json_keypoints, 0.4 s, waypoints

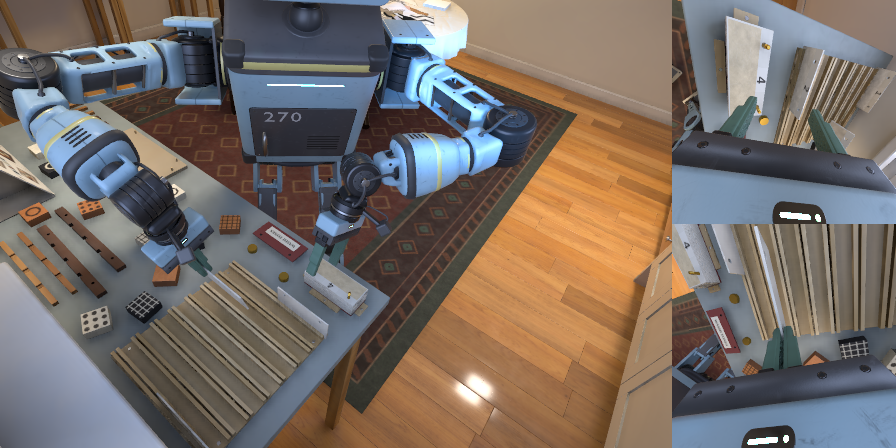R 487 -220 125, -6 29 -95, 68 -69 -25, 2. L 480 22 113, 30 -31 -90, 63 -65 43, 73. Base. Camera 993 -70 767, -69 14 -71, 12 99 8
{"right": {"points": [494.0, -255.2, 239.4, 479.7, -212.3, 127.7, 494.8, -227.7, 122.1]}, "left": {"points": [444.2, 59.0, 221.4, 509.7, -8.0, 133.2, 451.1, 51.9, 93.0]}, "base": [0.0, 0.0, 0.000]}

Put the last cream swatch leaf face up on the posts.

{"right": {"points": [521.1, -181.4, 215.2, 479.9, -110.8, 126.7, 491.2, -122.5, 114.5]}, "left": {"points": [432.7, 59.5, 228.7, 510.6, -22.2, 166.9, 461.0, 28.7, 107.0]}}
